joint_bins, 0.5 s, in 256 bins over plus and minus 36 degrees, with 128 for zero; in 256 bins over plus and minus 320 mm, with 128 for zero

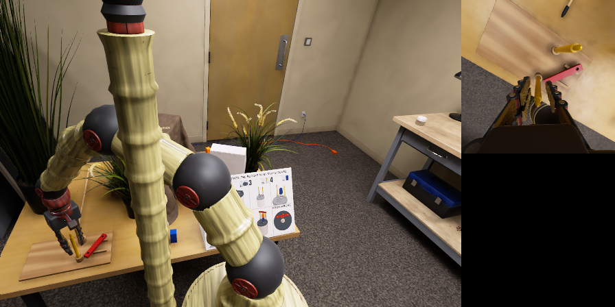R joints -59 37 30 72 0 41 13, 376 575 104, 0 1 -100, 71 -70 0, 33. Torso joints 234. Base. Camera -303 134 943, 83 -13 -54, -11 -99 7

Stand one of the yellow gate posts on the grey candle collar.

128 131 121 133 128 127 128 0 128 128 128 128
